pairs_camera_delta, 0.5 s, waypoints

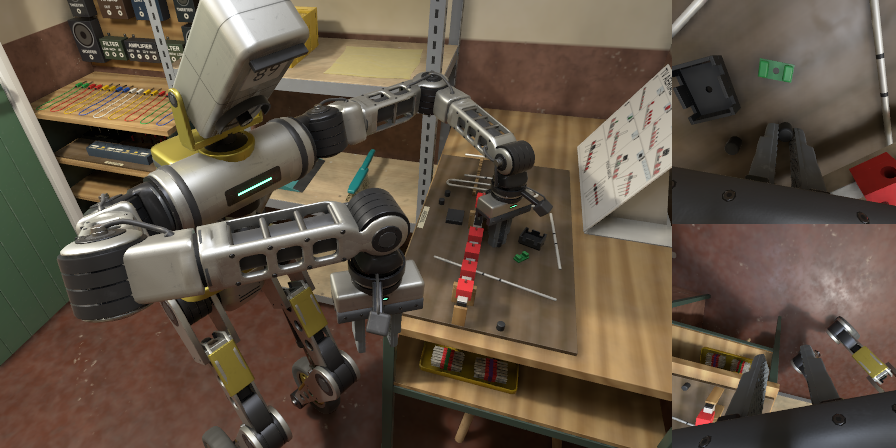R 57 162 661, 5 79 61, -98 15 -11, 35. L 362 35 1059, 5 79 61, -91 29 -31, 14. Base. Camera 1547, -5 -79 -61

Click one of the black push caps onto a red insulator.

R: position x=-1 y=+0 z=+0 | L: position x=-23 y=-48 z=-67 rotation rx=-0.6 ry=-11.9 rz=-9.4 grip=-14 | base forward=+0 left=+0 turn_left=+0.0
